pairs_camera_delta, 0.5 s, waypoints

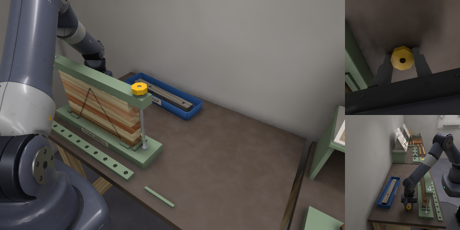R -296 -64 942, -2 78 63, 50 -54 68, 38. Base. Camera 1363, 2 -78 -62

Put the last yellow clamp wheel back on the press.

position x=+2 y=-76 z=-61 rotation rx=+0.4 ry=-21.6 rz=-17.3 grip=-37 | base forward=+0 left=+0 turn_left=+0.0
